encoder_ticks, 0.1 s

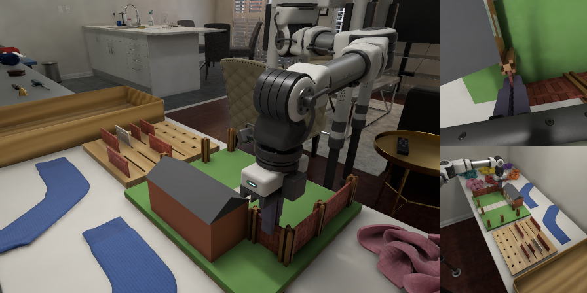R joints -61 92 96 67 86 85 89, 808 297 80, 0 0 -100, -100 8 0, 3. Torso joints 602. Base. Camera 1141 483 406, -67 -60 -43, -67 74 0
1357,3092,3136,2805,3028,3020,3064,3,602,0,0,2048

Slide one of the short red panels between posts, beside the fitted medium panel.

1357,3089,3138,2805,3030,3017,3064,0,602,0,0,2048
